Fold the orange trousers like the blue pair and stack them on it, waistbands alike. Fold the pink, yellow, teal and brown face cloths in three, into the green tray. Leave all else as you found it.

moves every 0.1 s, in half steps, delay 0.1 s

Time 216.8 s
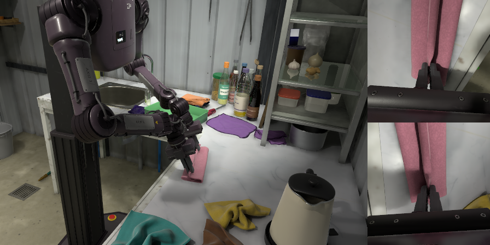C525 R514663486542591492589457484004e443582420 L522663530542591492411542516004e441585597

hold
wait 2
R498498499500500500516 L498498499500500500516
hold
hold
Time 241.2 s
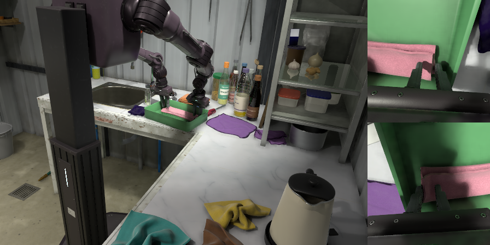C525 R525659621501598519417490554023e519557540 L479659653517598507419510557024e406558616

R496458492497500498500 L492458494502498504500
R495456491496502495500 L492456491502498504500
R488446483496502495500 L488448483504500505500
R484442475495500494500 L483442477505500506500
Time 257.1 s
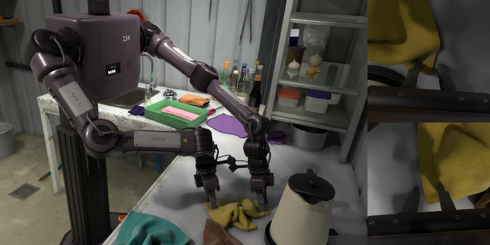C525 R532668446522597494517490402035e447593420 L577668444522595480540510591035e521575517

hold
R497502500502500501497 L494498498499500502497
hold
R497504500500500500497 L496498502500500500497
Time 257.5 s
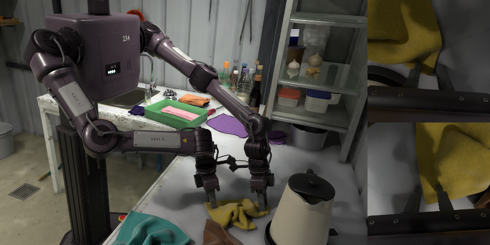C525 R532668446522597494517490402029e447593420 L577668444521596480540510591030e520574515

hold
R497502500502500501497 L496498502498500499497
hold
R496504502500500500497 L496498505500500500497
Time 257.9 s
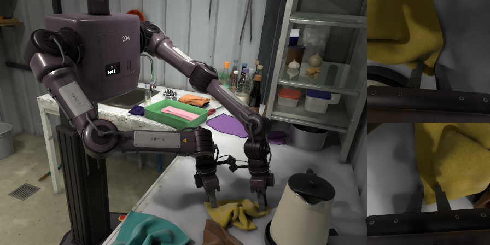C525 R532668446522597494517490402024e447593420 L577668444522596480540510591024e521575516

hold
R496504502503500500497 L496498502500500500497
hold
R496504502502500501497 L495498504500500500497
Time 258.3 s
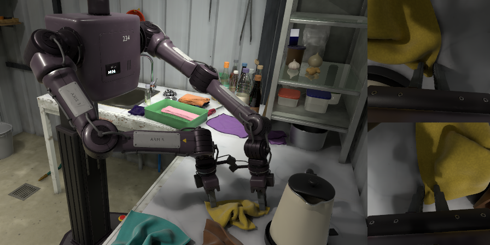C525 R532668446523597494517490402019e446593420 L577668444521596480540510591018e521575516

hold
R496504502500500500497 L496500505500500500497
L498498503
R496504502502500501497 L498498503500500500497
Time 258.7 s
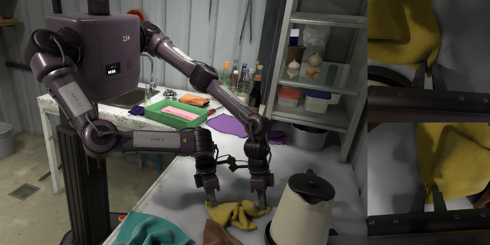C525 R532668446523597494517489402014e446593420 L577668444521596480540511591013e521575516

hold
R496504502502500501497 L496498505501500498497
hold
R496504502500500500497 L495500504500500500500
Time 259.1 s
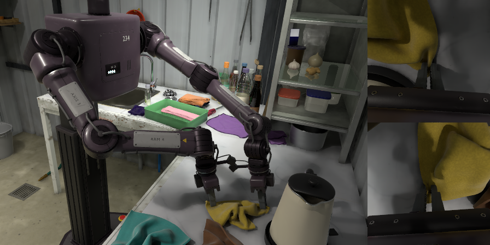C525 R532668446522597494517490402009e447593420 L577668444522596480540510591005e521575516

L496500502
hold
L496498502
R497504498 L494498501
R497504498502500501507
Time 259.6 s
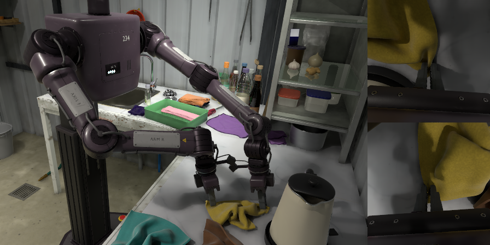C525 R532668446523597494517489402005e446593420 L577668444521596480540510591005e521575516

R498504496 L494498498
R496504495
R496504495 L494498498
R496504495
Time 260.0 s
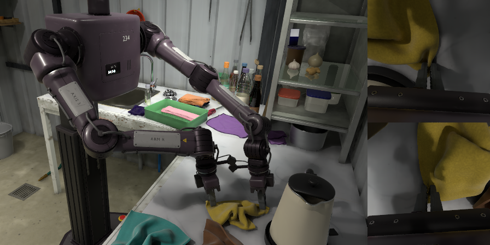C525 R533667445522597494518490402005e446593420 L576668444521596480540510591005e520575515

R498504493 L496498499
L496498499
R496504495 L494498498
R496504495
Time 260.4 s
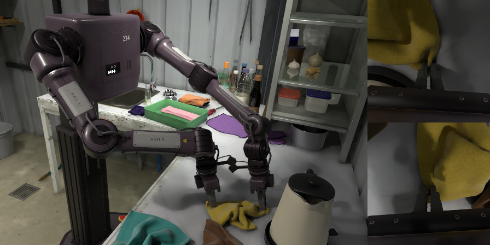C525 R533667445522597494518490402005e446593419 L576668443521596480540510591005e520574514

R498504493 L493498499
R498504493 L493498499
R496504495 L494498498
R496502495
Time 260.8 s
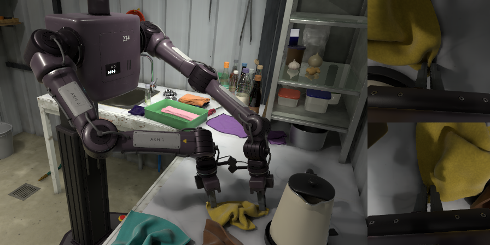C525 R533667444522597494518490402005e446593419 L576668442521596480540510591005e519574513

R498502493 L494498501
R498504493 L494498501
R496502495 L494498501
L494496501
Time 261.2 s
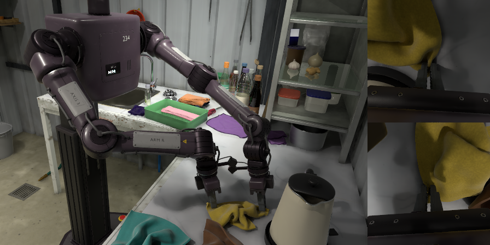C525 R533667443522597494518490402005e446593419 L576668441521596480540510591005e519574512

hold
hold
hold
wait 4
R496496499500500500490 L495490506
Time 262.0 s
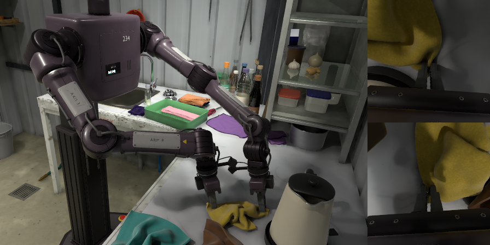C525 R533667443522597494517490402005e446593419 L575667441521596480540510591005e519574512

R496488499 L494482508
R496484502 L495480509
R496482505 L495480506
R496482505 L494480508
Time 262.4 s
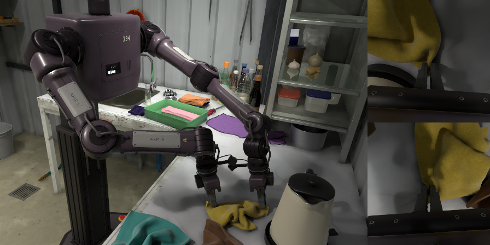C525 R532665443522597494518490402003e446593418 L575664442521596480540510591005e522574517

R496482502 L495482506
L496488505
hold
hold
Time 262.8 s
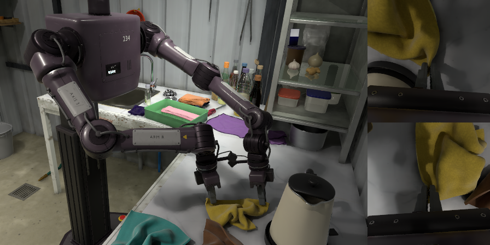C525 R532663443522597494517490402003e446592418 L575662443521596480540510591005e523573519

hold
hold
R499496502
R498496503 L497498500
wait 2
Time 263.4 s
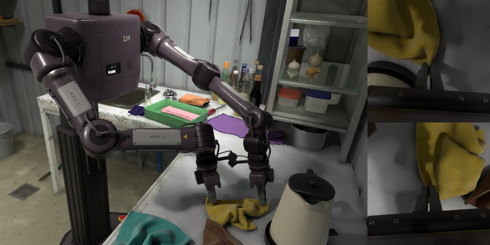C525 R532662443522597494517490402003e446592418 L575662442521596480540510591005e523573518

hold
R499494502 L496492502
R499482502e506478502 L496480502e495486491
R497466500e506460502 L498464503e493468489
R497452500e504452501 L496454505e495456491
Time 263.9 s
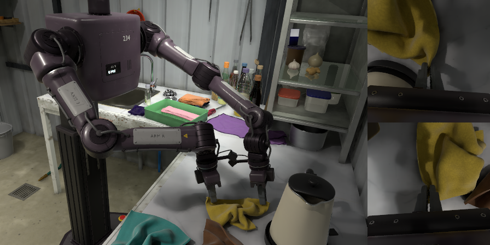C525 R533660444522597494518490402003e447588418 L575659442521596480540510591005e523570519

R496446502e506454502 L493446502e498454493
R497448500e506456502 L495448504e499454492
R497456500e506456502 L496456502e496456489
R497460500e506456502 L496460502e494458488
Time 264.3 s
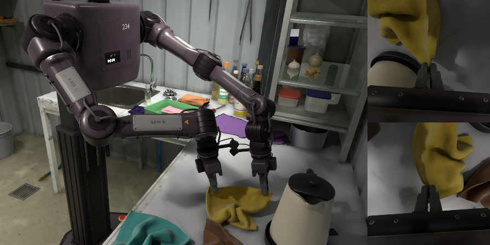C525 R532649444522597494517490402003e447579418 L575648442521596480540510591005e523560519

R497464500e503458502 L496462502e493458487
R497476500e502464504 L498472503e491464483
R497490500
hold
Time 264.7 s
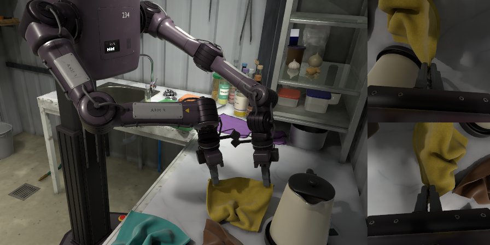C525 R532642444522597494517490402003e447572418 L575642442521596480540510591005e523554518

L496498502
hold
hold
hold
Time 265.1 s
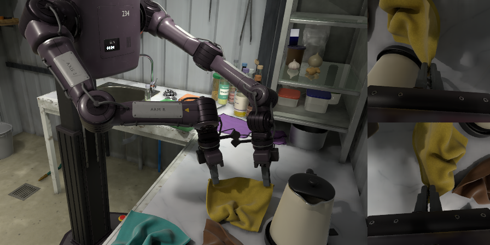C525 R532642444522597494517490402003e446572418 L575642442521596480540510591005e523554518

hold
R497490500498500503500 L496490512499488504500
R496482499495498506500 L497482520497476510500
R496478502494496508500 L496478525497472513500
R496480502495496509500 L494480524499472512500
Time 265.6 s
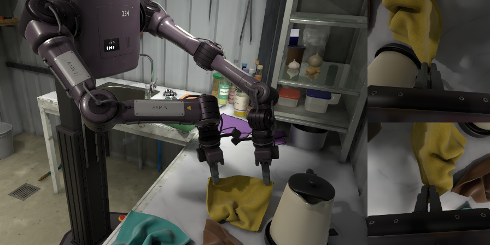C525 R532640443520598492519488402003e449571420 L575640445519596481528513595005e524553521

R496480502495498509500 L496480522499472512500
R497478500494496508500 L494480524497472513500
R499478507495494506500e538450499 L494478521497472513500
R496480502495496509500e547422485 L494480521499472512500
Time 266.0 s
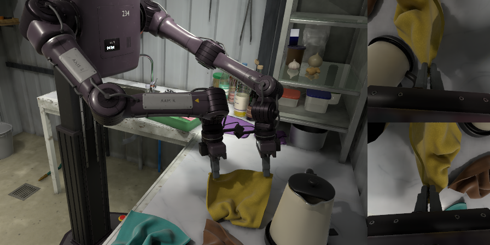C525 R532636444514598489523486404003e456565421 L575636449513598483506517598005e525553523

R494480495495498509500e543426490 L496480522499472512500
R494480495495498509500e534442501 L494480524497472513500
R496478499495496509500e531448512 L494480521497472513500
R496476499494496508500e529448512 L493480522497472510500
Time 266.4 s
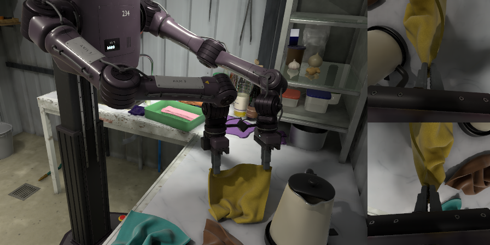C525 R532632443508599485526484405003e463551420 L575632454507598483482518597005e527552526

R498474493493486502500e518452499 L489474524495472504500
R500470487491476498500e507460488 L486470527493472499500
R501466486491472495500e502462484 L485466529491472495500
R503468487491472495500e499458482 L484466528491472495500
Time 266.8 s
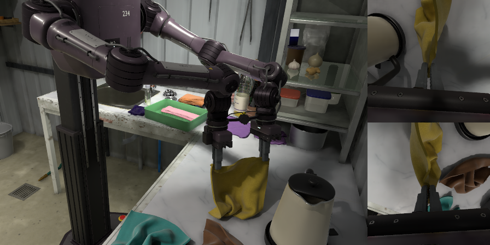C525 R532626442509598480538479410003e465541418 L573626459509598480461522590005e528557539

R503468487491472495500e501460486 L486466527491472495500
R503468487491472495500e499458484 L488468529492474494500e502504547
R503466487491472495500e497454485 L486468527491474495500e505494546
R505468486492472494500e495456486 L484468528491472495500e506488545
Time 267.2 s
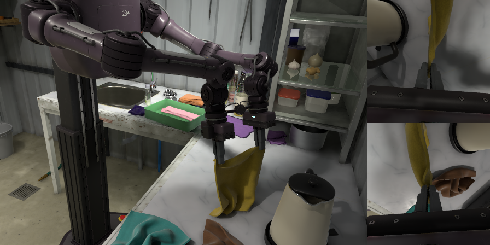C525 R534619439517596476555471422003e465531414 L571619466518595476445530578005e528558551

R508470486492472494500e492466484 L482470524494472495500e507484533
R510472487495472494500e489476484 L479472517495472496500e507482521
R513474487496472495500 L479472514496472495500e508480516
R515474487496472495500 L478474516496472495500e509478512
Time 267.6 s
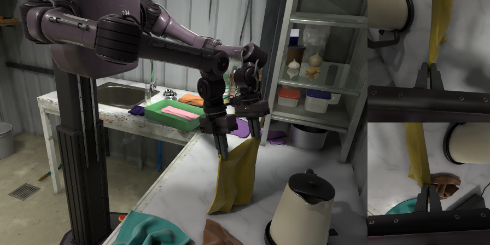C525 R536613436526594476569465437003e462524409 L567613471527593476431536563005e529555558

R515474487496472495500 L479474517496472495500e508478509
R514472488495472494500 L478474518496472495500e509476505
R511472489495470494500 L477472517496472495500e510474500
R511474489496472495500e482498481 L479474517496474495500e512466497
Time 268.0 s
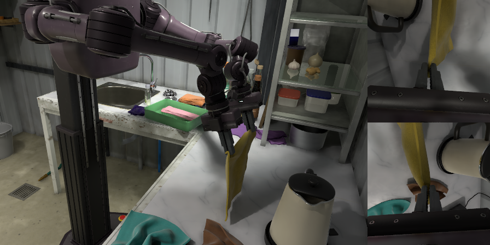C525 R540608434535592480579460454003e458520405 L563608475535591480421541545005e531549561

R506484492498484496500 L487484510498484499500e511470496
R499496494 L495494504500494500500e505486494
R498498499
hold
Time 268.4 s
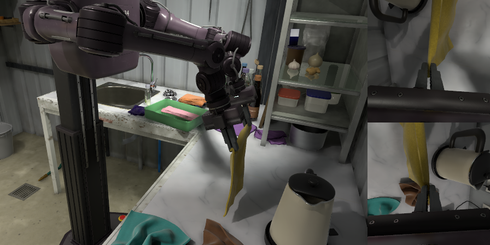C525 R542605432539591483583458463003e457521403 L561605476539591483417543536005e533545561

hold
hold
hold
hold
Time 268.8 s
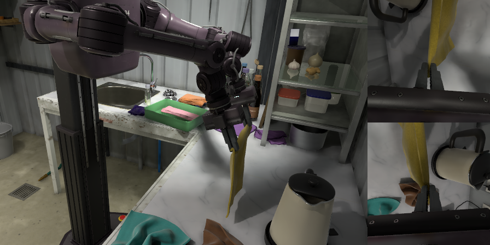C525 R542605432539591483583458463003e457521403 L561605476539591483417542536005e533545561

hold
hold
hold
hold
